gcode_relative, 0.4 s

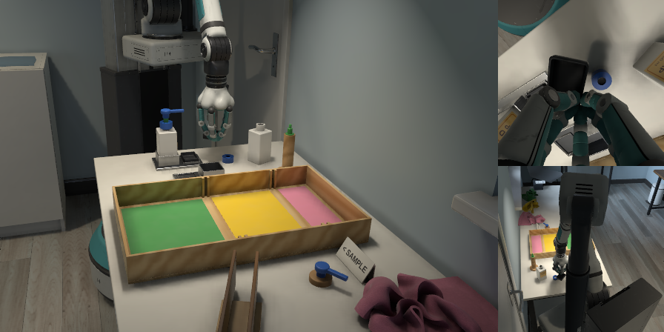R 505 -110 83, -2 1 -100, 95 -32 -2, 5, tips 0 -14 146, 10 -3 148, 5 7 148, -6 7 148, -10 -3 148. Base. Camera 1546 -939 543, -68 63 -39, 67 74 3

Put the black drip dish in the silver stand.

G91 G1 X17.3 Y-27.7 Z-3.2 A0.4 B0.3 C-44.0 S0.0
